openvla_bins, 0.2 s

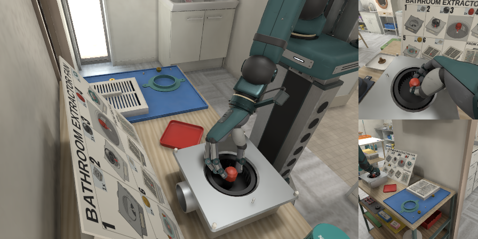R 115 114 520, 19 98 11, -97 20 -13, 22, tips 13 27 125, 22 64 126, 4 63 124. Base. Camera 496, 5 -77 -64

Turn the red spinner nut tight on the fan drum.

128 129 127 149 97 124 77 127 124 127 128 132 128 128 132 128 128 128 128
